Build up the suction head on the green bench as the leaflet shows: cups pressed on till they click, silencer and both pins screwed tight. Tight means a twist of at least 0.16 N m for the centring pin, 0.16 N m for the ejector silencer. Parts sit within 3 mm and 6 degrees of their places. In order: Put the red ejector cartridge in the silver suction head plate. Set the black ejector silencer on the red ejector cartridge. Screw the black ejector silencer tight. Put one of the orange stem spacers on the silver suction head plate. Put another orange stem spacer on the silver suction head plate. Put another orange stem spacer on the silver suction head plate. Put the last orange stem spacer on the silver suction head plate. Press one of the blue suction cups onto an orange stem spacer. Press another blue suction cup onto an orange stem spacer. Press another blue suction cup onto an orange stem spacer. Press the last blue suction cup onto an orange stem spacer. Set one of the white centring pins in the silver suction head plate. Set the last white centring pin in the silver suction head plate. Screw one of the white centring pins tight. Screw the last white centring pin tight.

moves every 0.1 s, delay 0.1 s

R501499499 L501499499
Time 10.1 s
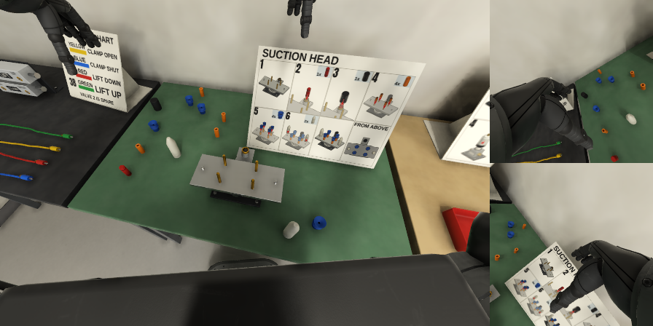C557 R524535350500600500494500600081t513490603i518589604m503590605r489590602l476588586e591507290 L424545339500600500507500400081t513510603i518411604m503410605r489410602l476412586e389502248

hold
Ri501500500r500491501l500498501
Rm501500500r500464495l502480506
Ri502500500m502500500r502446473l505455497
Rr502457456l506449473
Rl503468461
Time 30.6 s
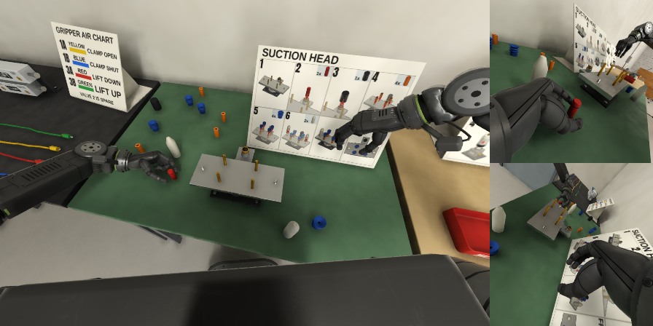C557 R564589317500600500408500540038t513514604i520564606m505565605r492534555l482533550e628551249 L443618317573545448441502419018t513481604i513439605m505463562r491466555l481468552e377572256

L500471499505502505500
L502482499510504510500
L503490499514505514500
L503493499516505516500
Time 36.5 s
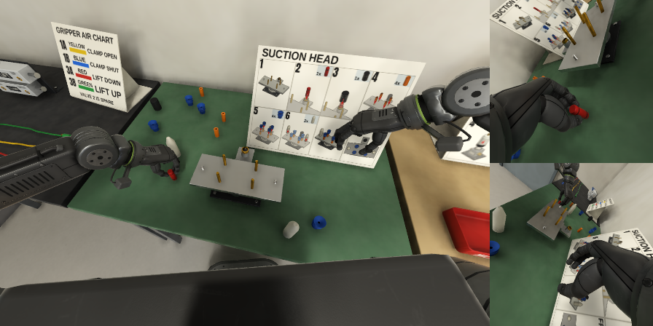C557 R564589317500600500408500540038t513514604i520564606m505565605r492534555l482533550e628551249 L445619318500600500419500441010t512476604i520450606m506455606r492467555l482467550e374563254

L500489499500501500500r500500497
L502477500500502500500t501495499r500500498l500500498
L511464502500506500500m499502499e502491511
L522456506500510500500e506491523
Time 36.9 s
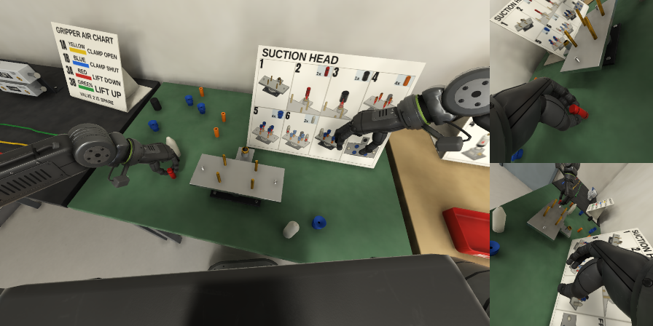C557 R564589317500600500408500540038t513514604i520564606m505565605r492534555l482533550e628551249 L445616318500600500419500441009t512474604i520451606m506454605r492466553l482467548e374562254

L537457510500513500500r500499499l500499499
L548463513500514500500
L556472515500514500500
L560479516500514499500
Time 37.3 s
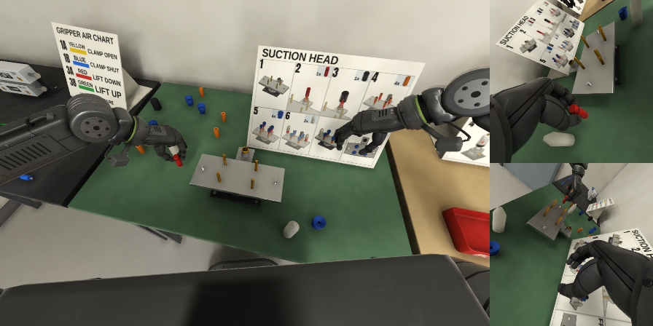C557 R564589317500600500408500540038t513514604i520564606m505565605r492534555l482533550e628551250 L455602322500600500412500453009t512474604i520450606m505455605r492466551l482466546e377561265

L563485517500514499500
L563490517500514499500e547502555
L562495517501514500500t501495499i499505499r500500499e549500550
L560500516501513500500t501494499l500500499
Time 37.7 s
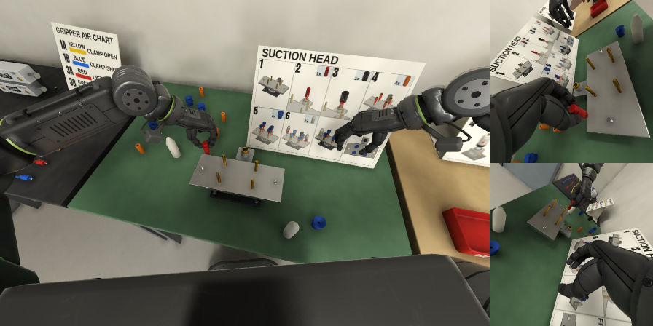C557 R564589317500600500408500540038t513514604i520564606m505565605r492534555l482533550e628551249 L476597328500600499405500468009t512474604i520450606m505455605r492465551l482466546e391562284

L553503514501512499500i499506498
L544506511501510499500r500499499
L530509507501507499500
L517512504501504499500
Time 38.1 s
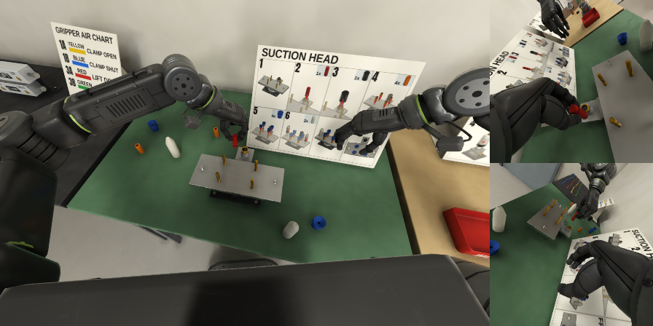C557 R564589317500600500408500540038t513514604i520564606m505565605r492534555l482533550e628551249 L496597333500600499401499484008t512474604i520451606m505455605r492465550l482466545e409563299

L507510502
L502507500i499504498m501500500
Lt502495499i499504499
hold
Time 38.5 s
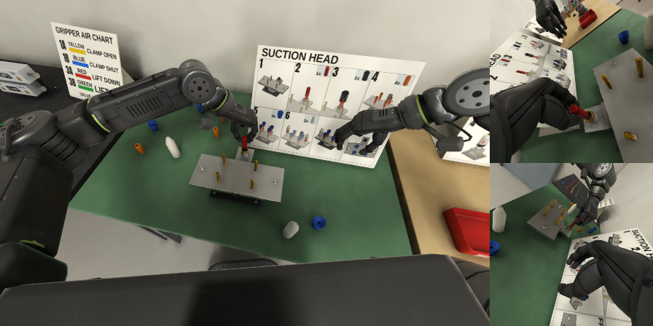C557 R564589317500600500408500540038t513514604i520564606m505565605r492534555l482533550e628551249 L500601334500600500401500486008t512474604i520451606m505455605r492465550l482466545e411565299

Lr500501501
Ll501500501
hold
hold
hold
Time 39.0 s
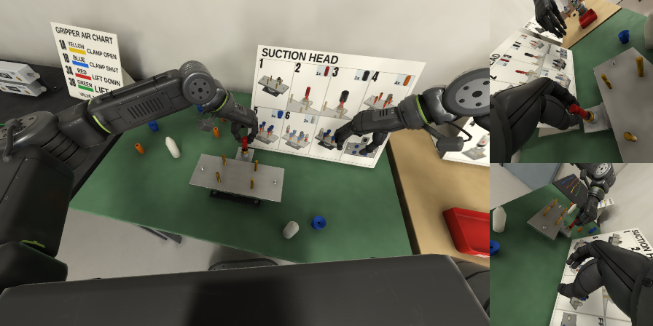C557 R564589317500600500408500540038t513514604i520564606m505565605r492534555l482533550e628551249 L500601334500600500401500486009t512474605i520451606m506455605r492466551l482466546e411565299

hold
L498499499
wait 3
L499502500497500500500
L499504500495500499500
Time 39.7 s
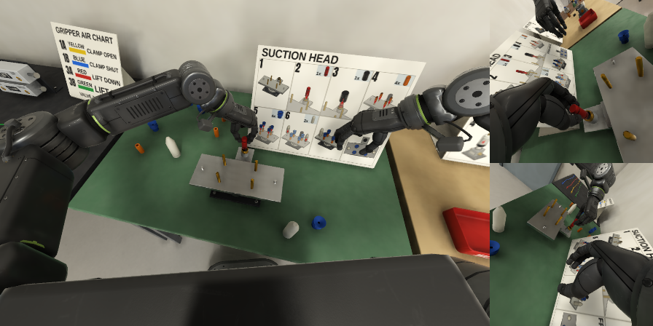C557 R564589317500600500408500540038t513514604i520564606m505565605r492534555l482533550e628551249 L499601334500600500401500486009t512474605i520451606m506455605r492466551l482466546e410565299

L499505500
L499504500
L499502499499500500500
L499501498
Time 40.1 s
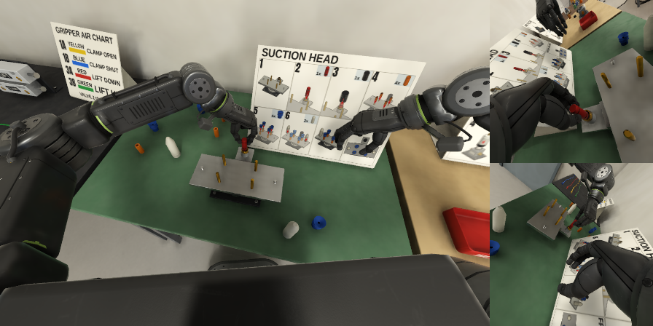C557 R564589317500600500408500540038t513514604i520564606m505565605r492534555l482533550e628551249 L499602335501600495401500486009t512474605i520451606m506455605r492466551l482466546e411566299

L500501498
hold
hold
L499500500
L499501500
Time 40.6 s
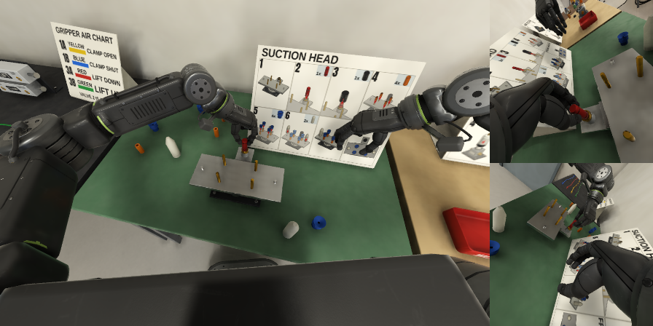C557 R564589317500600500408500540038t513514604i520564606m505565605r492534555l482533550e628551249 L500603334501600495401500486009t512474605i520451606m506455605r492466551l482466546e411566299

L499502499
hold
hold
L499500499
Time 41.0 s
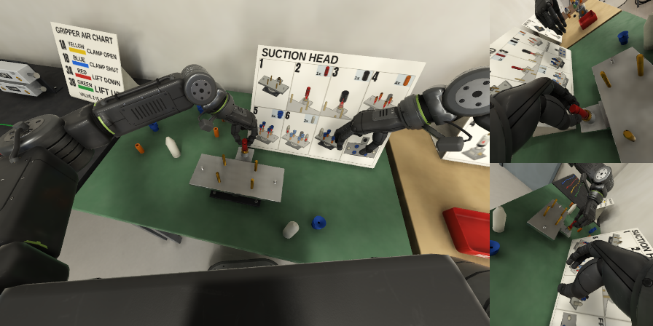C557 R564589317500600500408500540038t513514604i520564606m505565605r492534555l482533550e628551249 L500603335501600495401500486009t512474605i520451606m506455605r492466551l482466546e411567299

hold
hold
L499507499
L499513499
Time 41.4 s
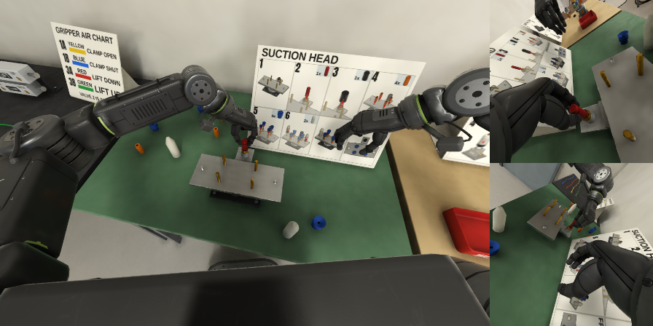C557 R564589317500600500408500540038t513514604i520564606m505565605r492534555l482533550e628551249 L500604335501600495401500486009t512474605i520451606m506455605r492466551l482466546e412567299

L499516499
L499513499t501496499i500504499
Lt500499500i500501500
Lt500501500i500499500m500499500
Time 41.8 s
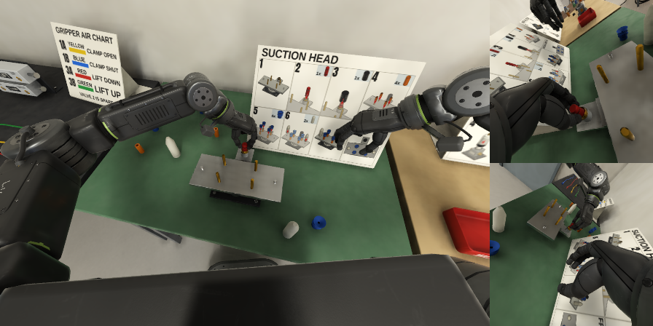C557 R564589317500600500408500540038t513514604i520564606m505565605r492534555l482533550e628551249 L500608335501600495401500486009t512474605i520450606m506455605r492466551l482466546e412569299

Lt500501500m500498500
L499498499t500502500i499498500m500497501
L499490499t500503500i499497500m500496501
L499481499t500505500i500493500m500491501r500500501
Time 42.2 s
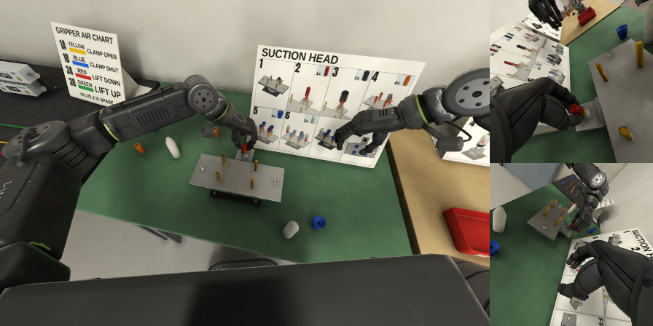C557 R564589317500600500408500540038t513514604i520564606m505565605r492534555l482533550e628551249 L500609335501600495401500486012t512476605i520449606m506454604r492466551l482466546e412570299

L499470498t500505500i500492499m500489500r500500502l500500501e500483504
L499462498t500499500i500499499m500496500r500501502e499479504
L499461499t501502500i500497499m500494500r500501502l500500501
L499465499t501508500i500492500m500491500r500500502l500500501
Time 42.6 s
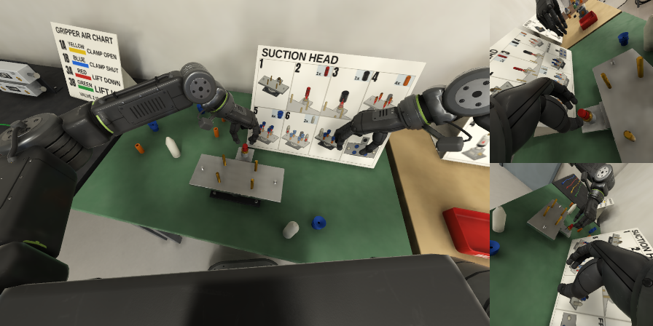C557 R564589317500600500408500540038t513514604i520564606m505565605r492534555l482533550e628551249 L499599334501600495401500486023t512479605i520443606m506444605r492466553l482466547e411563300

L499472499t500508500m500490500r500500502l500500501
L499479499i500494500l500500501
L499487499l500500501
hold
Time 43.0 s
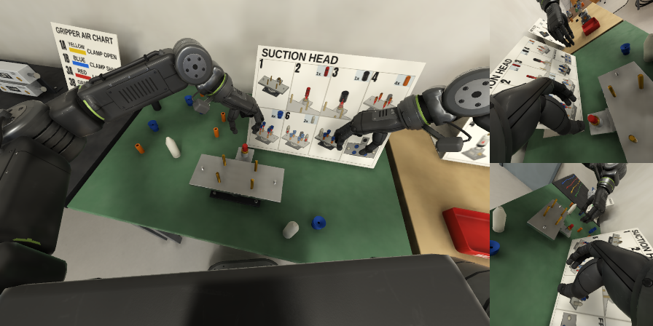C557 R564589317500600500408500540038t513514604i520564606m505565605r492534555l482533550e628551249 L499590334501600495401500486039t512486605i520435606m506435605r492466555l482466548e412560301

Lr500500501l500501502
hold
hold
B499502497
